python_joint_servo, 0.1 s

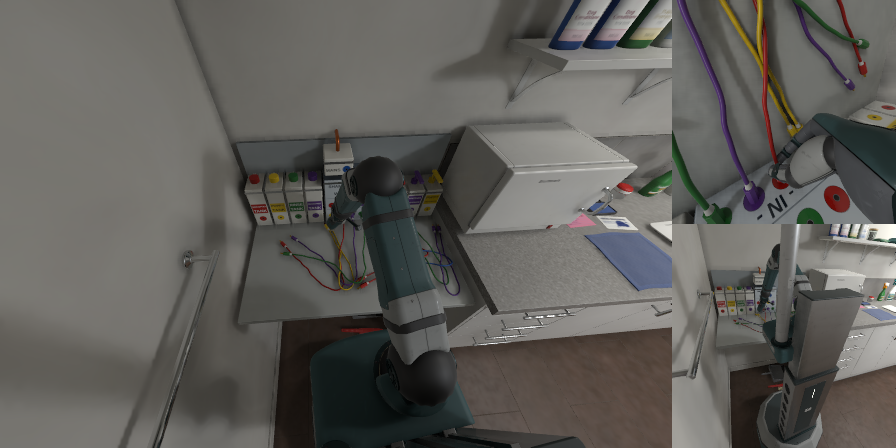R joints -5 50 99 -1 -106, 678 17 900, 61 -53 -59, 6 77 -63, 0, tips 17 37 125, 16 57 126, 6 43 74. Torso joints 712. Base. Head -10 49. Camera 13 161 1661, 64 -11 -76, -17 -99 0
arm.servo_j([-0.087, 0.874, 1.723, -0.011, -1.856])
arm.gripper.move(0.000)
arm.move_thumb(0.017, 0.037, 0.125)
arm.move_index(0.016, 0.057, 0.126)
arm.move_middle(0.006, 0.043, 0.074)
torso.move(0.712)
base.move(0.000, 0.000, 0.000)
head.move(-0.169, 0.861)

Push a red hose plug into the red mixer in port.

arm.servo_j([-0.083, 0.886, 1.693, -0.010, -1.859])
arm.move_thumb(0.012, 0.041, 0.124)
arm.move_index(0.016, 0.053, 0.124)
head.move(-0.171, 0.861)
